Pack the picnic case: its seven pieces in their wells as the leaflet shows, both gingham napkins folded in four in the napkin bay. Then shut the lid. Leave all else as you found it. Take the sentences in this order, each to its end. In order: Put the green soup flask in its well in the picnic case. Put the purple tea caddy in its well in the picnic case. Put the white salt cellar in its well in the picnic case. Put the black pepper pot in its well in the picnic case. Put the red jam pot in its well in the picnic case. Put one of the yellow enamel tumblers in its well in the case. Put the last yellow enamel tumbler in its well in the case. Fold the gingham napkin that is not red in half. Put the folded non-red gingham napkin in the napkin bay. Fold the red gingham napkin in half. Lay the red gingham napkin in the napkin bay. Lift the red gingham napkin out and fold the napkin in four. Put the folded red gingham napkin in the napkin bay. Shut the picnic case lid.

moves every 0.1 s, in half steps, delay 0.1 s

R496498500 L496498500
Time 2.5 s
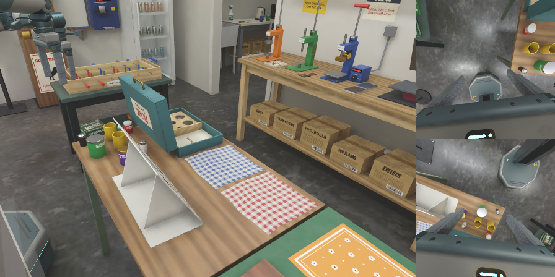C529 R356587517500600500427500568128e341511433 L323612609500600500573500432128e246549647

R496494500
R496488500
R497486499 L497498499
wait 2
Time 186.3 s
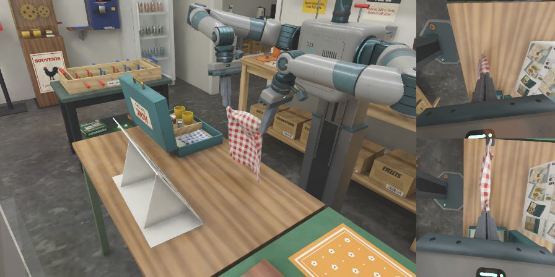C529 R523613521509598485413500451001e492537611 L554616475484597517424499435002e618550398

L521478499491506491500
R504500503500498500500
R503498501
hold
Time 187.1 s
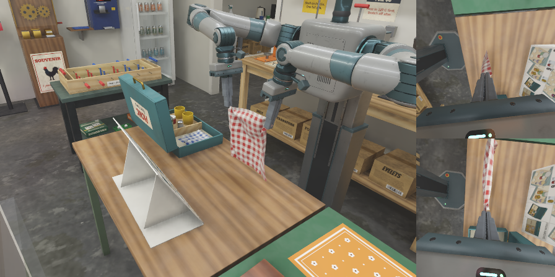C529 R524614521510598485414501449001e492537612 L556614475489598513422500437002e616547400

hold
hold
hold
hold
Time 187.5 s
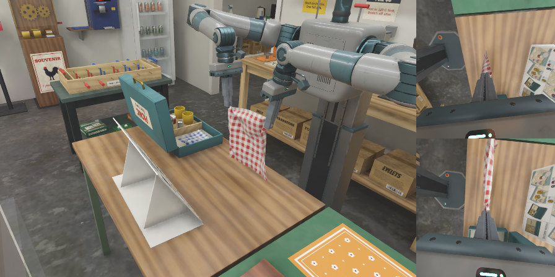C529 R524614521510598485414501449001e492537612 L556614475489598513422500437002e616547400

hold
hold
hold
hold
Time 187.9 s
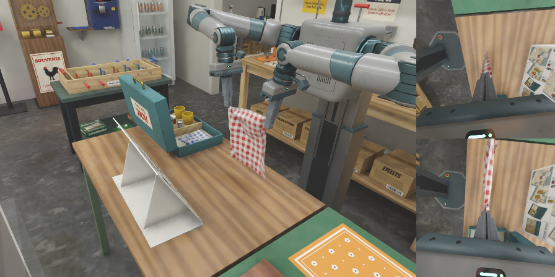C529 R524614521510598485414501449001e492537612 L556614475489598513422500437002e616547400

hold
hold
hold
hold
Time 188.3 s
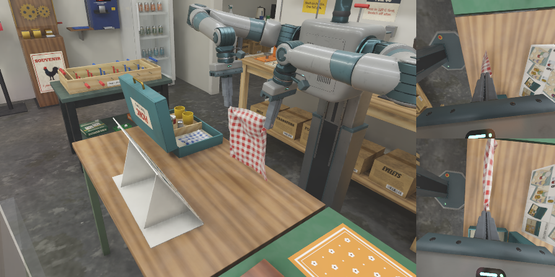C529 R524614521510598485414501449001e492537612 L556614475489598513422500437002e616547400

hold
hold
hold
R496530495 L496528495
R484560490499500503500 L484558490
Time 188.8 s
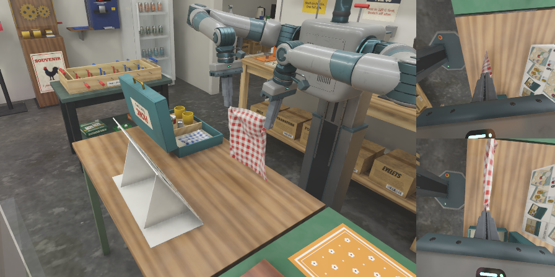C529 R524614521509598485414501449001e492537612 L556614475489598513422500437002e616547400

R467588478 L465588477502500499500
R448596465 L448596465
R434596454e491558458 L434596454
R427594449e493552457 L427592449
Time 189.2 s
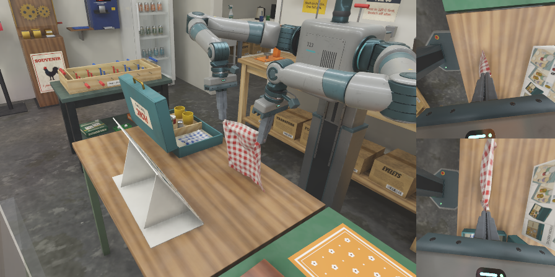C529 R515631515509598485414501449001e490548606 L547631469490598514422501437002e614559400

R421588447 L423590446e476550514
R421588447 L423590446e473550517
R426590447497500504500 L427592449498500505500e475546517
R437596457495500507500 L439598456495500507500e477552518
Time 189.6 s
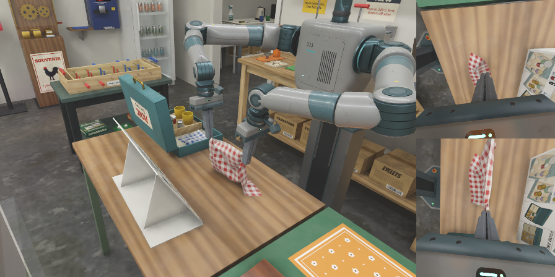C529 R503645507509598485414501449001e489555600 L535645461490598515422502437002e611565402

R474600483490500516500 L477600480488500517500e499556507
R514592511483500526500 L516592510483500524500e518558500
R546570531482500527500 L546568531483500526500
R555540536484500521500 L551540538486500522500
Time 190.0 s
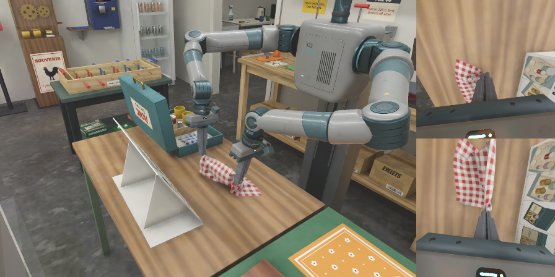C529 R499663504500598480414489449001e489565596 L532663458481598508423490438002e610574403

R539518526 L535516527
hold
L504502503
hold
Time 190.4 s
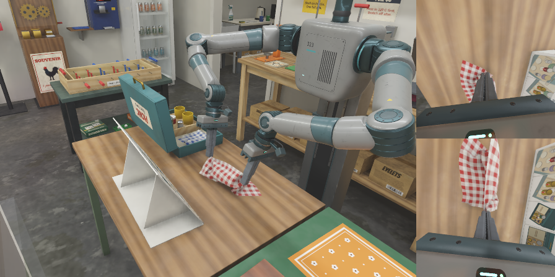C529 R505667508493596474416480450001e490569602 L537667462474596503424481438002e614580403

hold
hold
hold
R503496501
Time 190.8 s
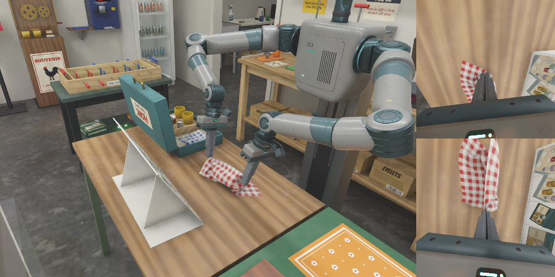C529 R505667508493596474415481450001e490569602 L537667462474596503424481438002e614580403

L502496499
hold
L503496501
hold
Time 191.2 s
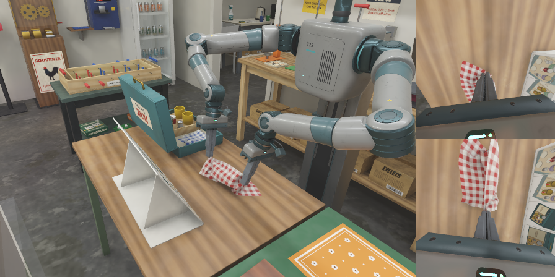C529 R505667508493596474415481450001e490569602 L537667462474596503424481438002e614580403

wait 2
R491486491502500499500 L489486492498500496500
R479474479504500498500 L477474480496500491500
R464458466506500495500 L462458463495500485500
R455450457510500493500 L454450455493498481500
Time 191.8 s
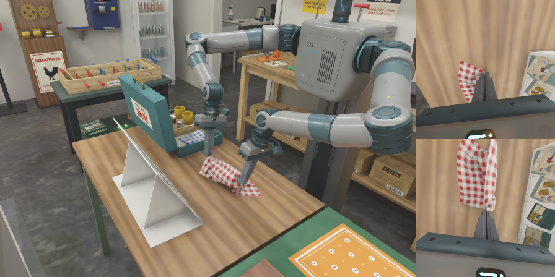C529 R502663505495597476415483450001e490567599 L534663459478598501423484438002e610576404

R450442451511500490500 L447444450492498479500
R446446448511500490500 L446446448492498479500
R443458445509500491500 L441458446495498480500
R439478443509500491500 L438476445498498483500
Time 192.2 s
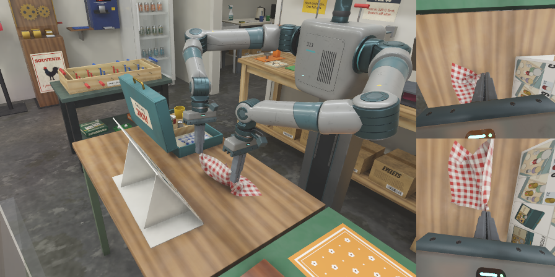C529 R493655497500598482414491449001e490562592 L525655451490599498422491438002e603570406

R437504442509500491500 L436504444502500486500
R438528445507500492500 L439528447504500489500
R450550455 L449552454503500492500
R459562466502500499500 L459562464501500497500
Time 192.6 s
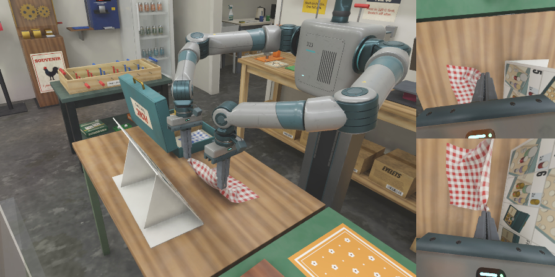C529 R481658486507599488414500449001e492566575 L513658440500600500422500438002e592571415

R473558480 L472558478
R481546489 L483546488
R491526495 L493526495
hold
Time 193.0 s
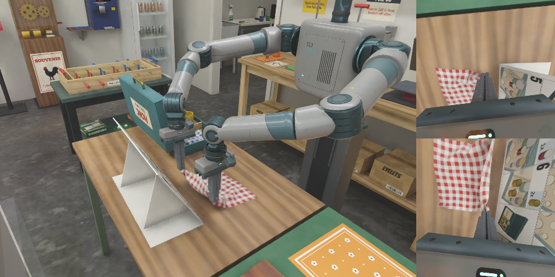C529 R477666483507599488414500449001e494572570 L508666437500600500422500438002e589576418

hold
hold
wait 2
R501500502 L501500502
hold
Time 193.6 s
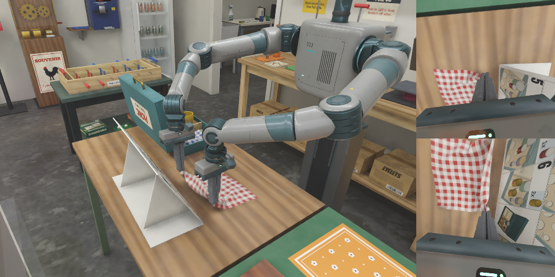C529 R476667483506599488414499449001e495573569 L508667437500600500422500438002e589577418

hold
hold
R515494508497496504500 L516496510498498505500
R528492517495492507500 L535492521497498512500e534490468
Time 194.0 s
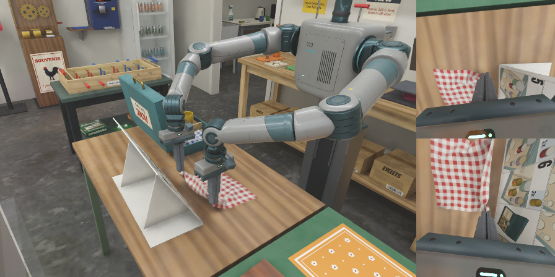C529 R477667483506599488414499448001e494573570 L509668437499600500422499437002e589577418

R545488529491486513500e485476547 L556488533495496518500e554484452
R558488537490484516500 L569486542495496522500
R566492541487486519500 L576494548492496521500
R572504543487492519500 L579504549490498520500
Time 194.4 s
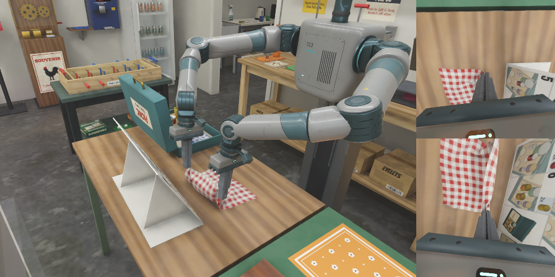C529 R484666488499599483419489442001e492569577 L517666442488599496424488436002e598574411

R572514543484498519500 L577514550487500519500
R570522544484500519500 L577522550484500519500
R567530543484500517500 L574530549484500519500
R566536541484500519500 L571536546486500518500
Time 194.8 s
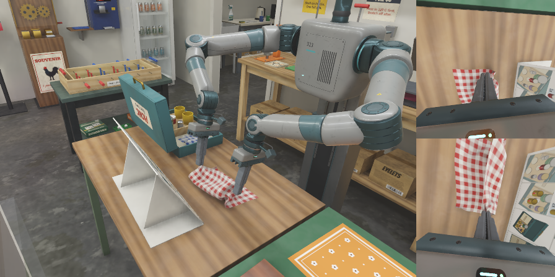C529 R497670496486595473423472443001e490570590 L533670452475596486427472438002e608578405

R562540537485500516500 L567542543488500517500
R555540531487500515500 L560544538489500514500e512552507
R543536524490500511500 L548538530491500513500e507546510
R531528518493500508500 L535528523494500510500
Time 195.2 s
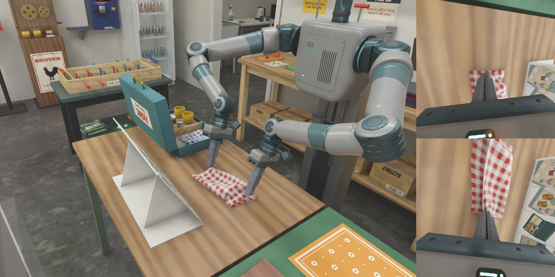C529 R507676502478591466426462445001e491578595 L542676458467592480430462440002e611585406

R517516512 L522516514495500504500
hold
hold
hold
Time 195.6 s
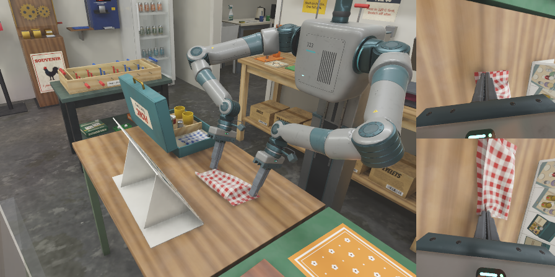C529 R509679503476590464427459446001e492583597 L546679460464591478431458441002e611590407

R503498501501500502540 L503500501500500500540
R505498502 L504500503
R506498504 L506498504
R511500510 L513502509
R526490521503500496500e498492505 L527494520503500496500
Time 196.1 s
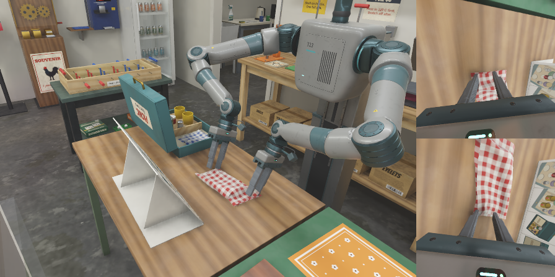C529 R510678504475590464427458446041e492584597 L546679461464590478431458441041e611590407

R542474531505500493500e495478507 L542480533505500493500
R542442522511506486500e489450492 L544450532511502486500
R534418501514514482500e489434468 L535430518516504479500
R520426464515526484500 L530448475517506474500
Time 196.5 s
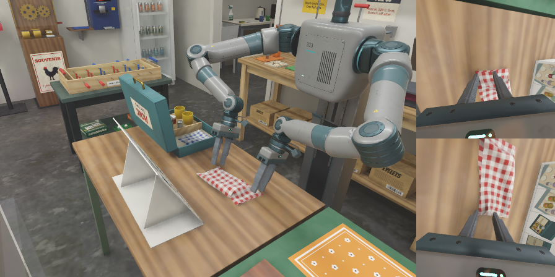C529 R515675507478592467425462446041e492580598 L552676465467593481430463440042e611588406

R513456430513536489500 L531478430513506476500
R507484408511542495500 L534480395509504482500
R506496402509546496500 L536462385507500488500
R506502411507546497500 L536442385505498491500e594434460
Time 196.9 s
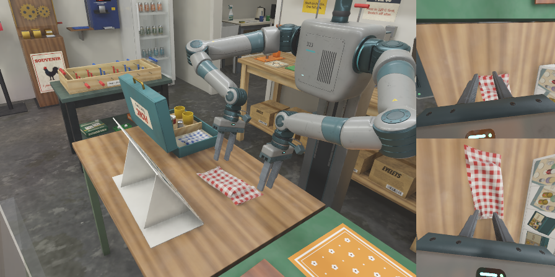C529 R517666498480596478413472459041e492574583 L557669456480597489423478440042e620578399

R506504420506546495500 L534438395505498491500e585436468
R503504432505546496500 L526452416508498485500
R502502444505546496500 L519474442512496479500
R502498457502546495500e527508436 L513486472513498476500
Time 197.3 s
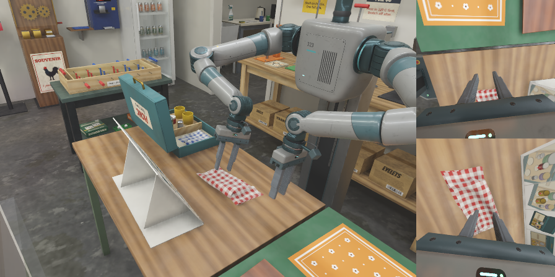C529 R518666482479597489404477484041e497578564 L563659436486599493423485438042e636567393

R502496468502546495500 L509490491510498480500
R503494483501546493500 L506492504505500487500
R504494494501546493500 L504494505
R504500505498546492500
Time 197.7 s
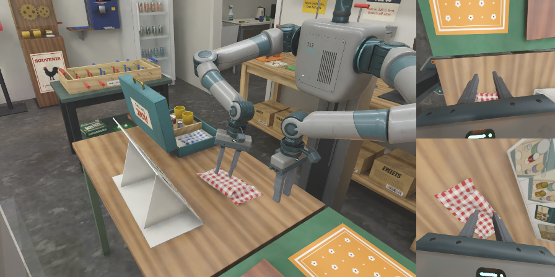C529 R518666475480598497403481512041e501579554 L564658432499600500423499437042e636564393

R504506509497544490500
R503510512496544487500
R503508510496544487500
R504498509496544487500
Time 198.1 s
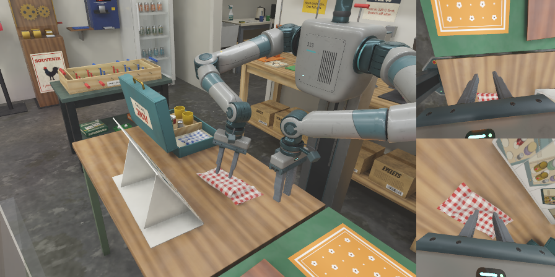C529 R519667476486599501409487539041e502582555 L565658433499600500422499437042e635564393

R504486505497544488500
R504478503497544488500
R505480502497544488500
R504494503496538491500
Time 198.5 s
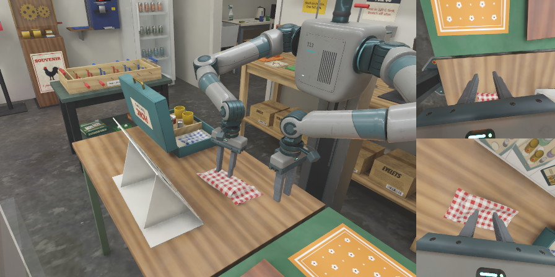C529 R520666477494600501422495563041e501584557 L565658433499600500422499437042e635564393

R504506503497530493500
R501510502498518496500
R501504502
hold
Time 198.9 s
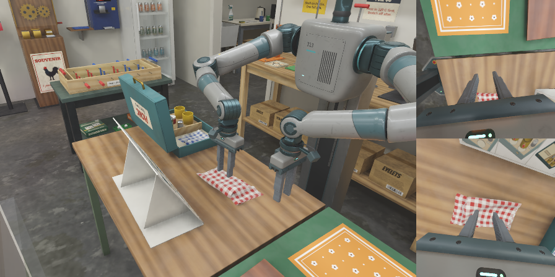C529 R520666477499600500436500577041e501586559 L565658433499600500422499437042e635564393

hold
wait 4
R499498503 L500498504
hold
hold
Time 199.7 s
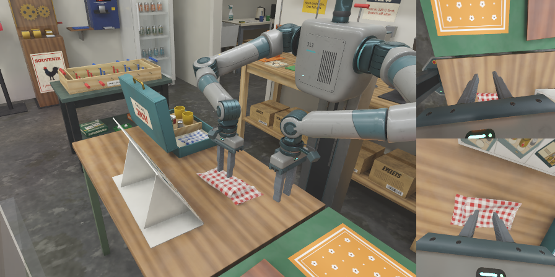C529 R520666477499600500437500577041e501587559 L565658433499600500422499437042e635564393

hold
R514524506500498500524
R526552512
R528574513
R520574510500498500500
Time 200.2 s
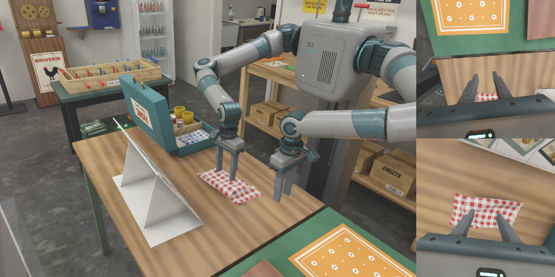C529 R522672478500600500436500577065e503591559 L565658433499600500422499437042e635564393

R512562507
R506544504
R502524504
hold
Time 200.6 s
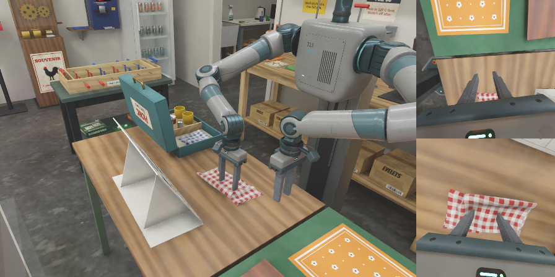C529 R524682478500600500435499576065e504596559 L565658433499600500422499437042e635564393

R500510504500500500500
hold
hold
R499510503500500500490
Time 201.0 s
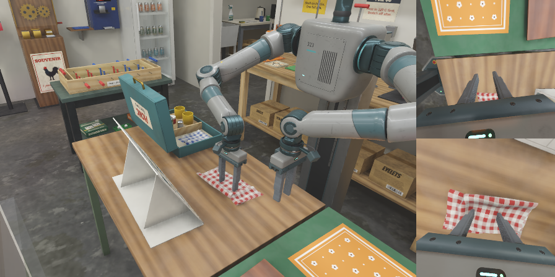C529 R524682478500600500435500576065e505596559 L565658433499600500422499437042e635564393

R496510502500500500490
R496510500500500500490
R496510500500500500490
R496510500500500500490
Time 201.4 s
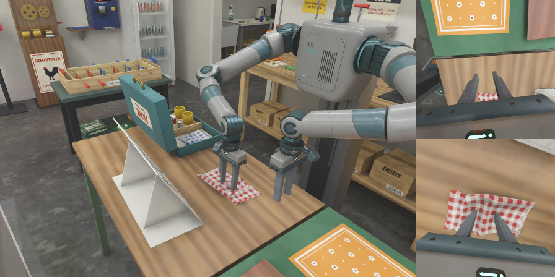C529 R524682478500600500435500576046e505596559 L565658433499600500422499437042e635564393

R494508501500500500490
R495506503500500500490
R496504502500500500490
R497500504500500500490
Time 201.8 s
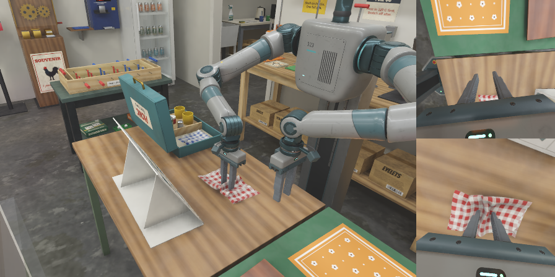C529 R523682477500600500435500576026e505596558 L565658433499600500422499437042e635564393

R499494503500500500490
R501478506500500500490
R503458505498500501492
R505436506498500501494
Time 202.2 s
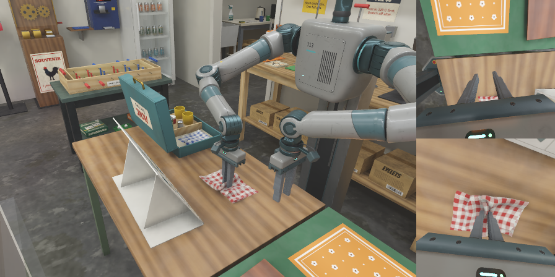C529 R523680478500600500435500576008e504595558 L564658433499600500422499437042e635564393

R508426507
R505432506500500500495
R505448506
R503470505
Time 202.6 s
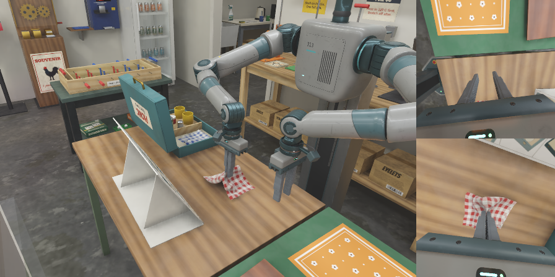C529 R524669478500600500435500576002e502589560 L565658433499600500422499437042e635564393

hold
hold
hold
R501468502
R499434503
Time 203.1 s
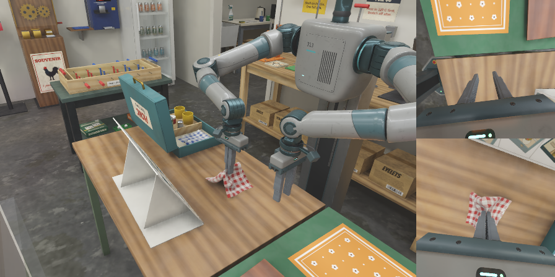C529 R524666479500600500435500576002e501588560 L565658433499600500422499437042e635564393

R493402512503492501500e483438502
R485396525503482501500e479430512
R473414546504470503500
R461442563504462505500
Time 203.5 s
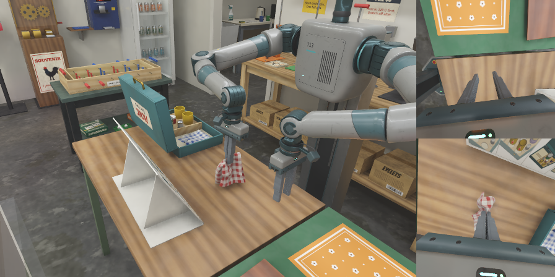C529 R523652480499600500432499573002e498579561 L565658433499600500422499437042e635564393

R450468577507456505500
R446478581507456505500
R444482587505454506500
R441478590503454507500
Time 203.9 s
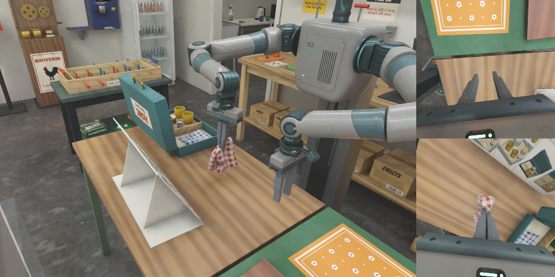C529 R515644492496600503416495554002e494572571 L564658433499600500422499437042e635564393

R438476596503454507500
R435472600503456507500
R433470605503456507500
R430468609503456507500
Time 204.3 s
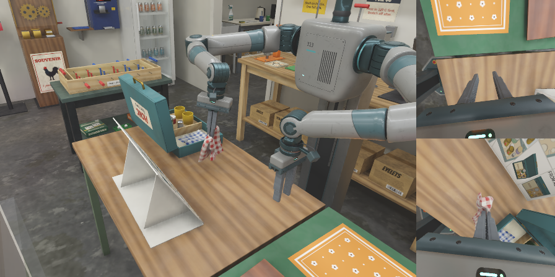C529 R504640508490600502405490528002e490567589 L565658433499600500422499437042e635564393

R429472607502454508500
R428474605502454508500e508474623
R429478598502454508500e513476616
R431478591500456509500e519480609
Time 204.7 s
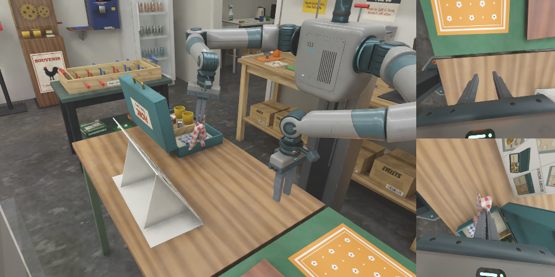C529 R490635529485599499401485497002e491561616 L564658433499600500422499437042e635564393

R434476580500456509500
R436476571500456509500
R438476561498454510500
R441482553497454508500
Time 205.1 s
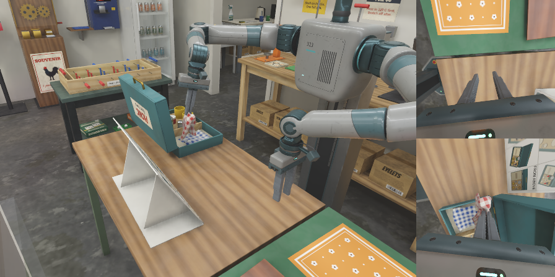C529 R479632542481598495406480474002e494559630 L564657433499600500422499437042e635564393

R447504543497456508500
R454534533495460509500
R467574518495474509500
R483604506494486510500
